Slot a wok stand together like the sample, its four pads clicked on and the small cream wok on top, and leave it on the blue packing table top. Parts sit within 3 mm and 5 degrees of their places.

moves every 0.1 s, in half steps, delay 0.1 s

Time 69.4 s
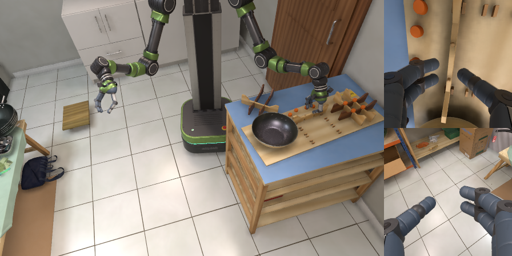C550 R369734486481557420403500523032t500475646i512524647m488524647e411747590 L644781509495599512535513407024t500521646i512480647m488481647e588743585

L501550503
L501540503
L501528503
L499516502
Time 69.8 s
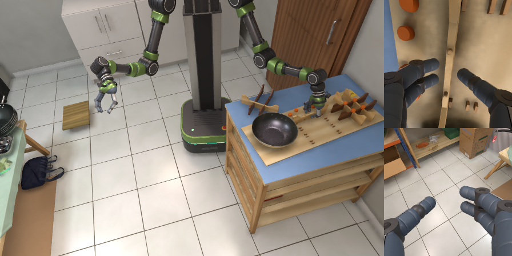C550 R369734486481557420403500523032t500475646i512524647m488524647e411747590 L644789509495599512535513407024t500521646i512480647m488481647e587744586

hold
hold
Lt500494500i500505500m500505500
hold
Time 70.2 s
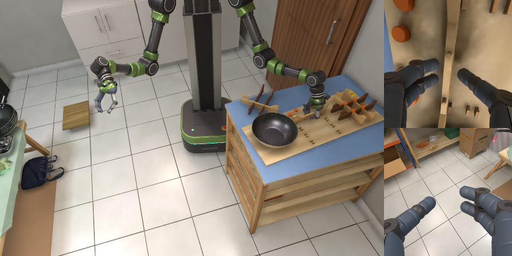C550 R369734486481557420403500523032t500475646i512524647m488524647e411747590 L644791509495599512535513407024t500521646i512480647m488481647e587745586

Lt500494500i500505500m500505500
L501498503t500494500i500505500m500505500
Lt500494500i500505500m500505500
Lt500494500i500505500m500505500
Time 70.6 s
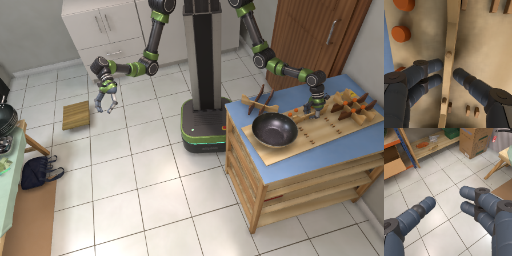C550 R369734486481557420403500523032t500475646i512524647m488524647e411747590 L644791509495599512535513407010t500513646i512486647m488487647e587745586

Lt500499500i500505500m500505500
Lt500497499i500501500m500502500
Lt500488494i500508496m500508496
Lt500478489i500514493m500515493
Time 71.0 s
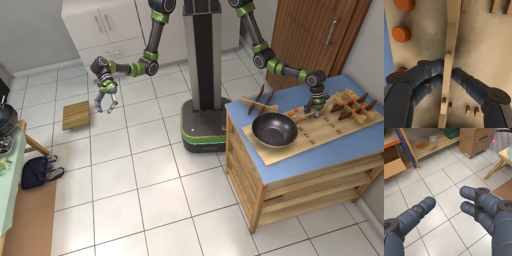C550 R369734486481557420403500523032t500475646i512524647m488524647e411747590 L644790509495599512535513407006t500512646i512489647m488489647e587745586

Lt500473484i500520490m500520490
hold
Lt500475486m500520490
hold
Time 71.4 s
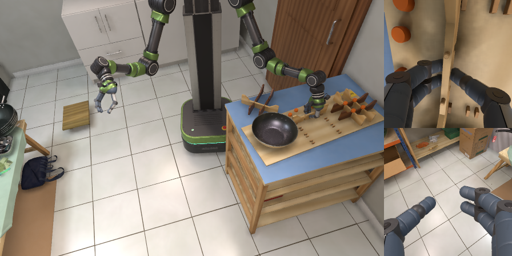C550 R369734486481557420403500523032t500475646i512524647m488524647e411747590 L644791509495599512535513407003t500509645i512489646m488490647e587745586

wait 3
L498498503
hold
hold
L498478503
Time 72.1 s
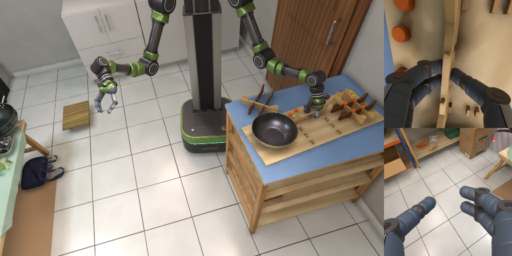C550 R369734486481557420403500523032t500475646i512524647m488524647e411747590 L644791509496599512535513407003t500509645i512489646m488490647e587745586

L498456503
L498422503
L494398506500502500500
L471394522500512500500
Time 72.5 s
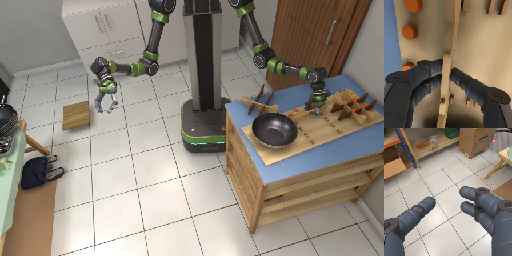C550 R369734486481557420403500523032t500475646i512524647m488524647e411747590 L643781509496599512535513407003t500509645i512489646m488490647e588744585

L443408540500524500500
L415440562502536501500
L400468573502544501500
L391488580502548501500
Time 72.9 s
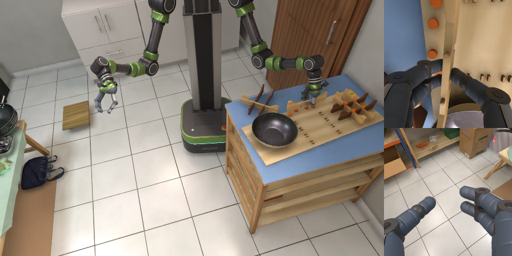C550 R369734486481557420403500523032t500475646i512524647m488524647e411747590 L632769517498599513519513403003t500509645i512489646m488490647e583748590

L387496582502550501500
L387500582499552502500
L387500582501552503500
L387502582501552503500t500477487i500520490m500521489
